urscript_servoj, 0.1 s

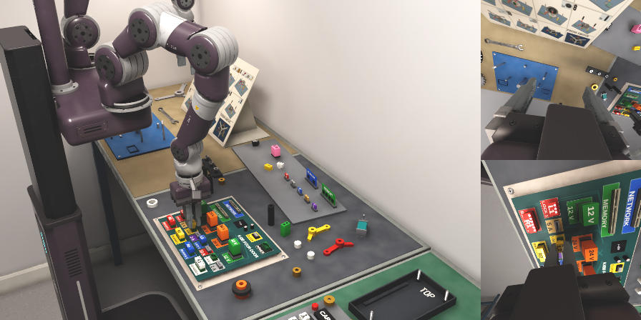R joints 63 50 40 117 1 -28 -151, 142 -356 44, -1 0 -100, 100 -6 -1, 13. L joints -7 9 29 108 0 34 7, 387 146 289, 0 0 -100, 0 -100 0, 94. Torso joints 917. Base. Camera -301 -1407 846, 43 76 -48, 86 -51 -3
servoj([1.1079, 0.8767, 0.6999, 2.0498, 0.0163, -0.4834, -2.6283]) # right
rq_move(220) # right
servoj([-0.1265, 0.1577, 0.5064, 1.8889, -0.0002, 0.5895, 0.1265]) # left
rq_move(0) # left
set_torso([0.917])
set_base([0.000, 0.000, 0.0000])

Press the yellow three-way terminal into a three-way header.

servoj([1.1064, 0.8901, 0.7023, 2.0368, 0.0159, -0.4865, -2.6264]) # right
rq_move(255) # right
